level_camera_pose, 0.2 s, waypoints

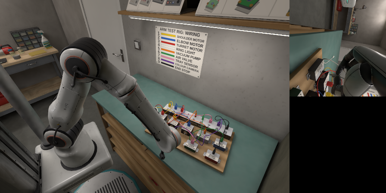R 38 630 604, 40 51 76, -88 -4 48, 0, tips 24 54 155, 27 78 157, 9 64 89, -15 61 79, -32 60 72. Base. Camera 731, -4 60 80, 100 7 0
R510658401540551576412496548000t500500500i500500500m500500500r500500500l500500500 B500500500

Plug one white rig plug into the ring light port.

R509662401540551576413496549000t504521488i504480487r500500499l501499500
